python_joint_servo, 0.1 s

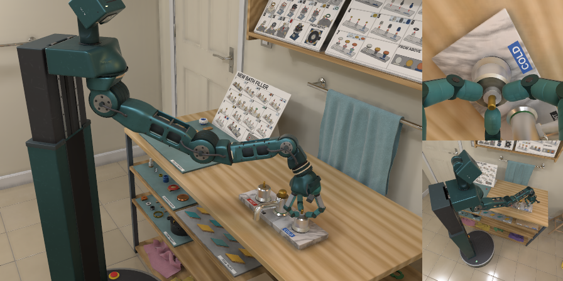R joints -3 60 45 -14 -67 -159, 722 13 75, 0 0 -100, -96 29 0, 25, tips 0 -21 137, 18 10 136, -18 11 137. Torso joints 558. Base. Camera 735 -1223 899, -23 88 -42, 97 26 1
arm.servo_j([-0.057, 1.047, 0.783, -0.239, -1.174, -2.776])
arm.gripper.move(0.025)
arm.move_thumb(0.000, -0.021, 0.137)
arm.move_index(0.018, 0.010, 0.136)
arm.move_middle(-0.018, 0.011, 0.137)
torso.move(0.558)
base.move(0.000, 0.000, 0.000)

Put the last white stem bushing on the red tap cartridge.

arm.servo_j([-0.057, 1.051, 0.793, -0.238, -1.187, -2.779])
arm.move_thumb(0.000, -0.021, 0.136)
arm.move_index(0.019, 0.011, 0.136)
arm.move_middle(-0.019, 0.011, 0.137)
